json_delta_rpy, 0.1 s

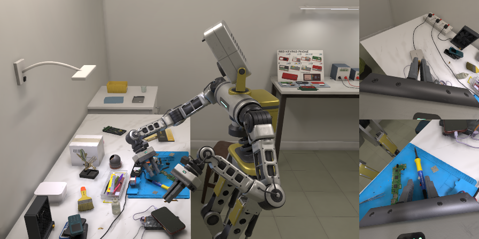R 431 -65 67, -42 57 -71, 81 59 0, 30. L 453 384 242, 76 31 -58, 37 -93 -1, 8. Base. Camera 647 1382 991, -21 -89 -40, -97 23 0

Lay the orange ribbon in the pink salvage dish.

{"right": {"position": {"x": 0.3, "y": 0.3, "z": 4.0}}, "left": {"grip": 0.06}}
